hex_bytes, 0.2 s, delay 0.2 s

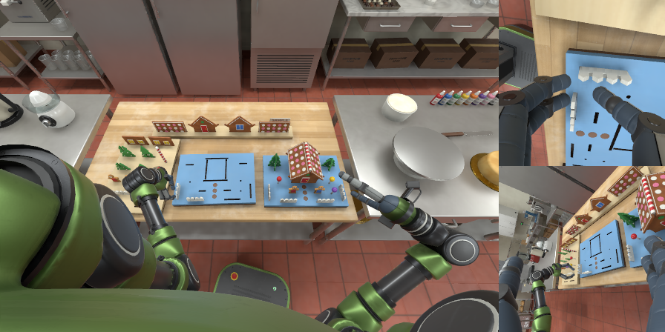R 285 526 254, -57 36 74, 60 80 7, 126, tips 0 -75 146, 12 74 147, -12 74 147. L -342 851 376, 12 99 -6, -1 6 100, 24, tips 0 21 145, 12 -20 146, -12 -20 146. Base. Camera 1795, 0 86 51, 100 0 0

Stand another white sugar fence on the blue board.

8007FE805800800800000800800800800800800800800800AA883E7B481585181ED09800800800800800800800800800800800800
